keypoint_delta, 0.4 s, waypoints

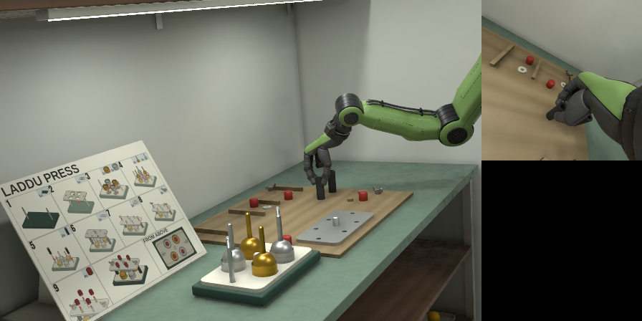R 172 456 1799, 0 100 0, -69 0 73, 14, tips 15 32 124, 24 60 125, 7 62 126, -10 40 64. Base. Camera 521, -2 21 98, 100 10 0

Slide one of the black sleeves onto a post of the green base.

R498481499490500509510500490t501513496i499495498m500492497r500500495 B500500500
